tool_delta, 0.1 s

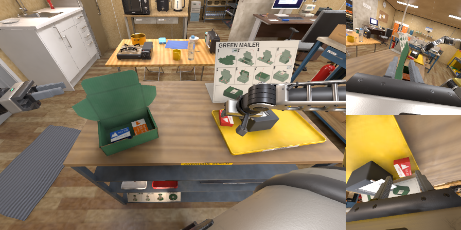R 246 407 378, 7 87 50, -99 0 13, 63. L -367 258 360, 91 0 41, 40 -11 -91, 30. Base. Head -24 47. Camera 1337, 0 73 68, 100 0 0

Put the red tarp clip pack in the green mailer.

R503499526 L500500500 B500500500
